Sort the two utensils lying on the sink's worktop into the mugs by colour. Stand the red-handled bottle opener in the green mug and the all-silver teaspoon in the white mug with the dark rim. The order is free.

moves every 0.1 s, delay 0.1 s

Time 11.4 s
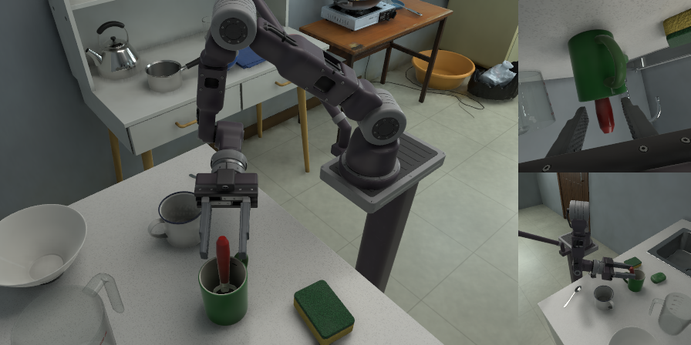C541 R485638361499521402600500499051e492564419

R498478528508495500500
R498485527514492501500
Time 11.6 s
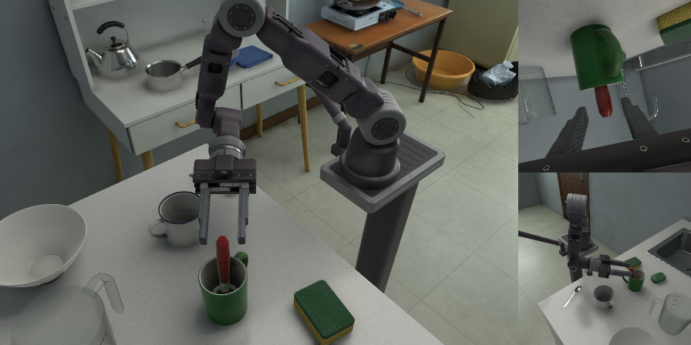C541 R485633366502526403600500502051e497558421

R498491526517490501500
R498495526518490502500
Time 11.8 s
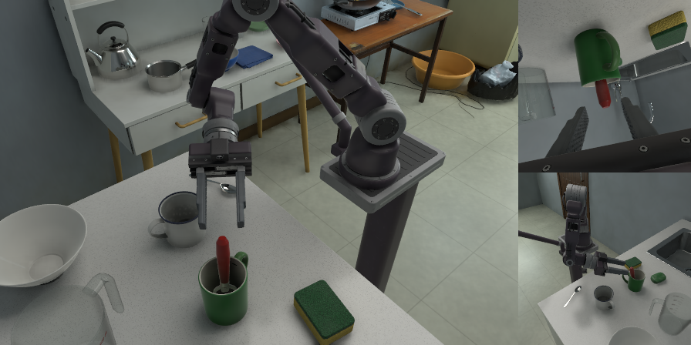C541 R484631372508537407600500509051e503552421

R497498527518490502500
R496499527518490503488
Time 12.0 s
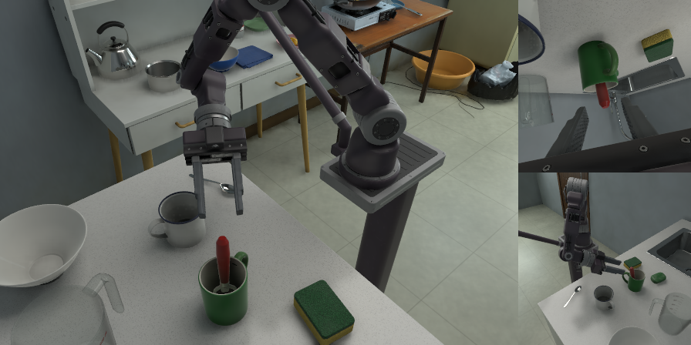C541 R484631377513548413599500516051e507549420

R495500528517490503500
R495502529517490504500
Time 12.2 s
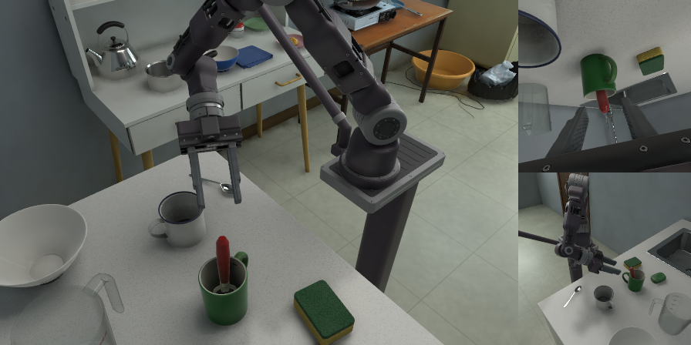C541 R483630383518558421597500522043e509547419

R495503529517490505500
R494504529517489506500
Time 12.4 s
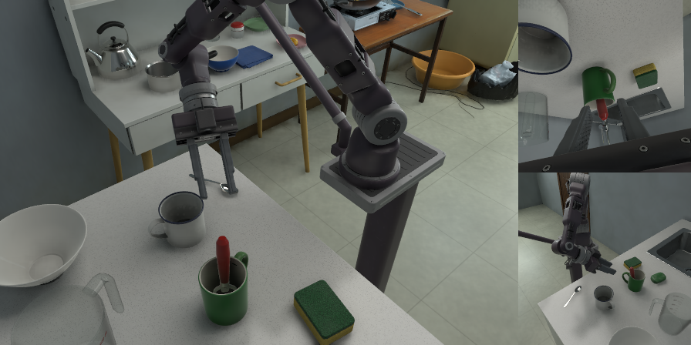C541 R482631389521568429596500529039e511546418

R493504529517489506500
R492505530517489506500
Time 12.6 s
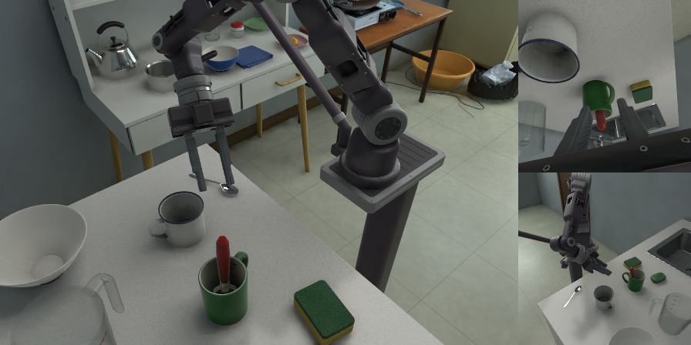C541 R480632395523576439593501536039e512546416

R492505530517490507500
R492506530516490508500
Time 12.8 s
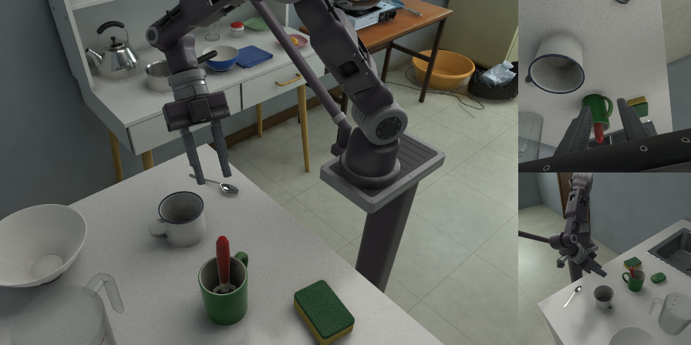C541 R478633401523584450590500543039e512545415

R492507530515489508500
R491507531515489508500
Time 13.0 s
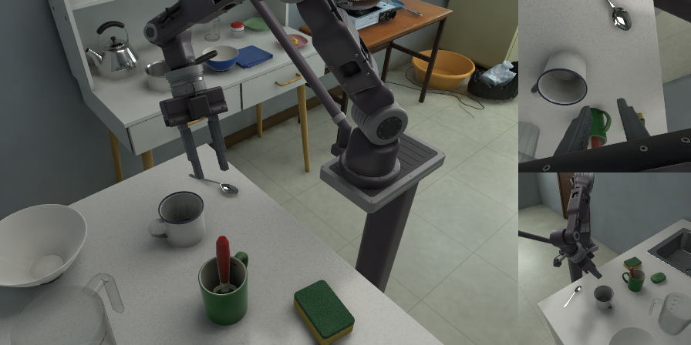C541 R477634407522589461587500549039e513545414

R491508530515489509500
R491509530515489510500
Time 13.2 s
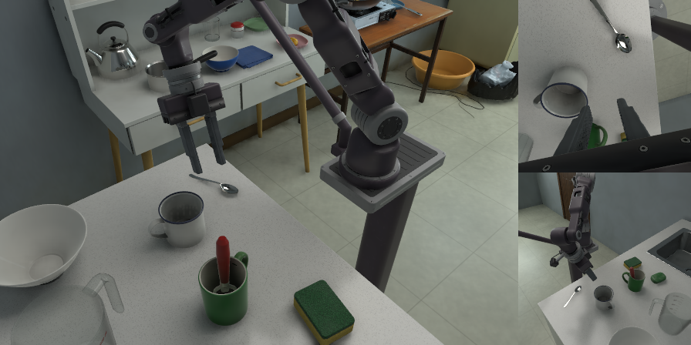C541 R475635413519594472583500556039e514545413

R490510530514489511500
R490511530514489511500
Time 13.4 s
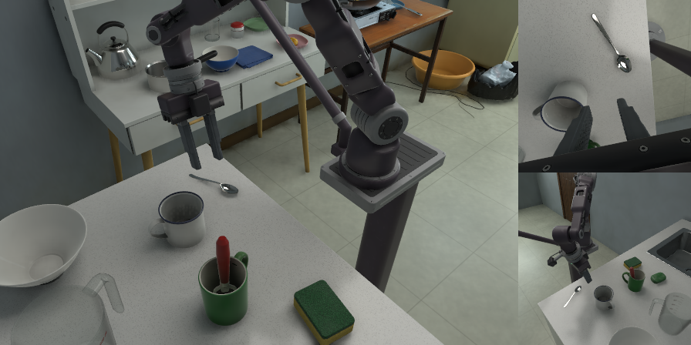C541 R473637419514597482578500562039e515544412

R490513529513489511500
R490514528513489512500
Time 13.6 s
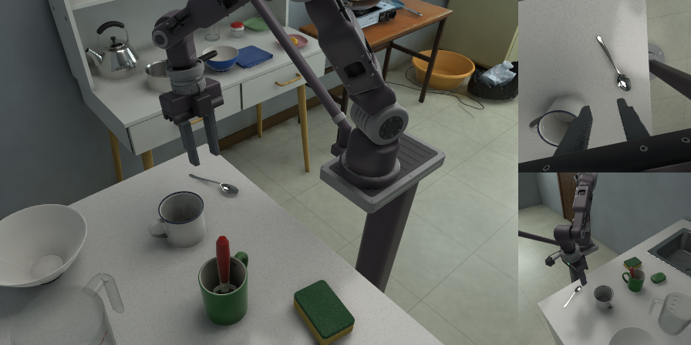C541 R471640425507599492573500568039e517543411

R490517527512489513500e506499491
R490519525512489513500e504500490
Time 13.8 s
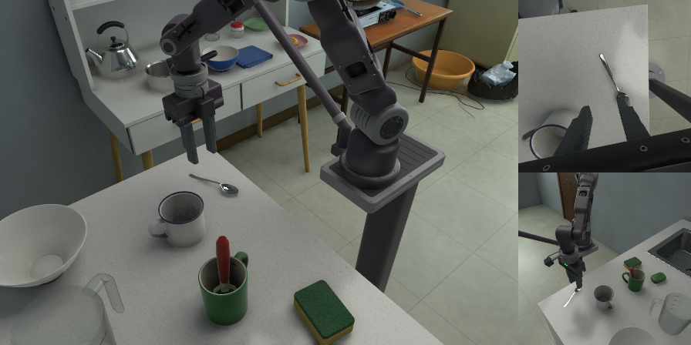C541 R469643430499600500568501574039e518543410

R491522521512488513500
R492525517511489513500
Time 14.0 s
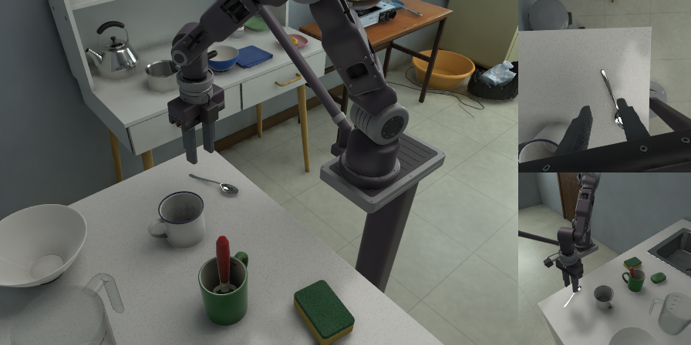C541 R467647435490599508561500579039e518543408

R494529513509490512500
R495531509507492510500
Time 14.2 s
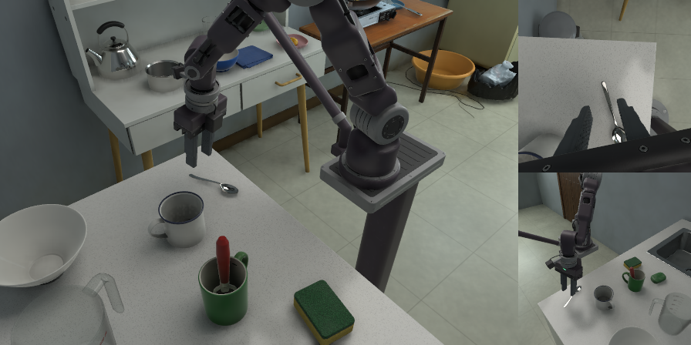C541 R465653438481597513555500583039e516544407

R498521505504495506500
R500509502
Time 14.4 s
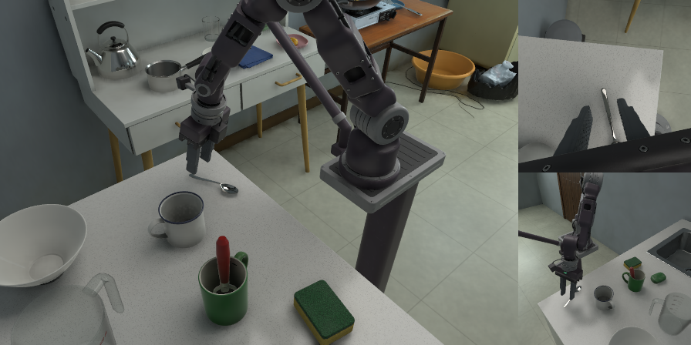C541 R465658439475596515552500585039e514546406

hold
hold
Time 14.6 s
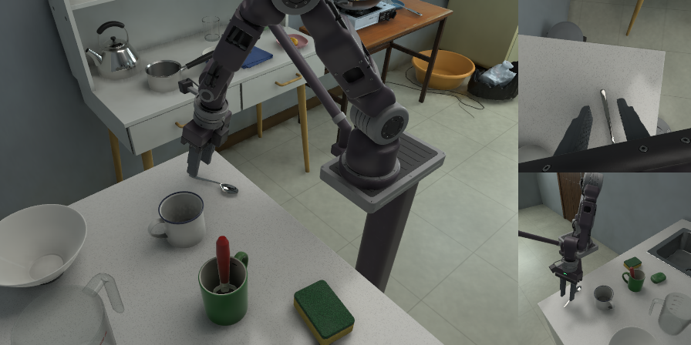C541 R465658439475596515552500586039e514546406

hold
R499508501
R497516502
R497518502
